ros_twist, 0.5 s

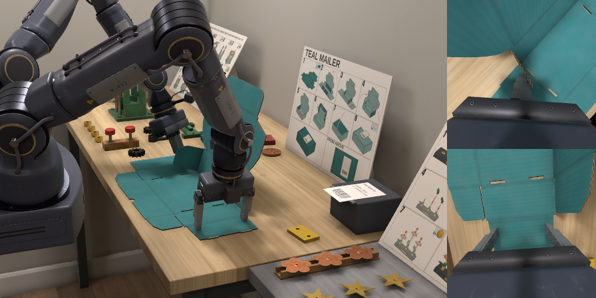R 459 -143 16, -2 25 -97, 100 6 0, 100. L 477 215 38, 25 -30 -92, -75 -66 1, 0. Base. Camera 5 -1393 640, 33 89 -33, 94 -34 0

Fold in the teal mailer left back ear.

right_twist: {linear: {x: 0.000, y: -0.002, z: 0.000}, angular: {x: 0.00, y: 0.00, z: 0.00}}
right_gripper: {position: 0.100}
left_twist: {linear: {x: 0.008, y: -0.081, z: 0.001}, angular: {x: 0.37, y: 0.63, z: 1.17}}
left_gripper: {position: 0.000}
cmd_vel: {linear: {x: 0.000, y: 0.000}, angular: {z: 0.000}}
